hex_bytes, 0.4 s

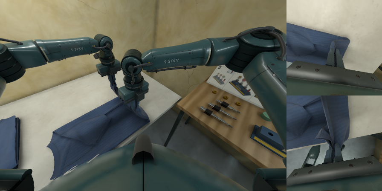R -37 344 266, -3 100 -3, 76 4 64, 6. L -175 344 437, -3 100 -2, 76 4 65, 4. Base. Head 0 46. Camera 1305, 0 72 70, 100 0 0

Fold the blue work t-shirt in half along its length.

800800800800800800EE9800800800800800800FD0625A267FF800800
